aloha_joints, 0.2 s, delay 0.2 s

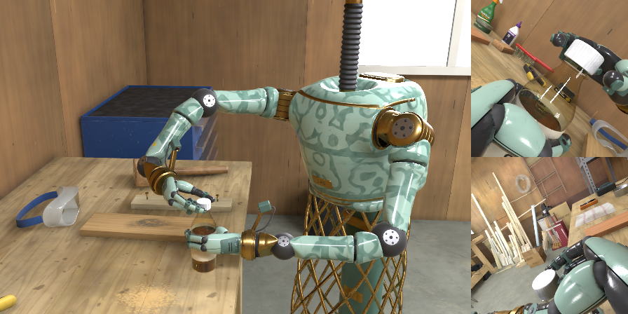R joints 102 19 18 58 -122 74 131, 446 -48 153, -53 81 -26, 83 55 0, 27, tips 13 12 104, 13 67 106, 6 36 64. L joints 31 17 124 83 -19 0 -40, 453 -85 78, 7 -100 -6, -100 -7 -2, 13, tips 17 -23 101, 17 -53 101, 3 -44 101. Torso joints 729. Camera 1002 691 581, -62 -71 -33, -76 65 0
[0.533, 0.295, 2.158, 1.441, -0.327, -0.001, -0.700, 0.16, 0.017, -0.023, 0.101, 0.017, -0.053, 0.101, 0.003, -0.044, 0.101, 1.785, 0.330, 0.322, 1.012, -2.129, 1.294, 2.281, 0.33, 0.013, 0.012, 0.104, 0.013, 0.067, 0.106, 0.006, 0.036, 0.064, 0.729]

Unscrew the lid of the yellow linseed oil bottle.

[0.522, 0.278, 2.163, 1.415, -0.326, -0.015, -0.700, 0.00, 0.018, -0.057, 0.086, 0.017, -0.037, 0.097, 0.004, -0.036, 0.098, 1.773, 0.326, 0.320, 0.981, -2.131, 1.311, 2.299, 0.35, 0.013, 0.012, 0.104, 0.013, 0.067, 0.106, 0.005, 0.038, 0.069, 0.728]
